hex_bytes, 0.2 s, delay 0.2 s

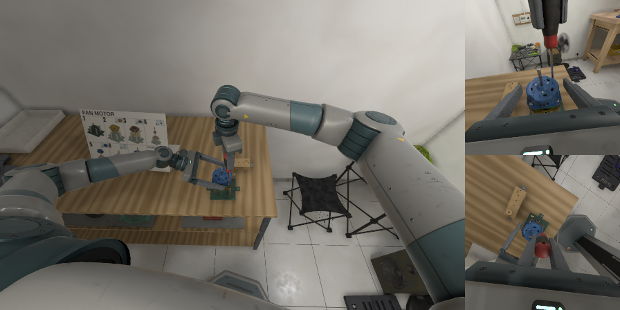R -14 535 399, 0 100 0, 34 0 -94, 31. L -45 670 431, 88 47 -2, -3 0 -100, 110. Base. Head 16 51. Camera 1643, 0 78 63, 100 0 0

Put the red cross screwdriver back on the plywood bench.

8357EF6CF80283F73BFFB800800800800800800250800800800800800
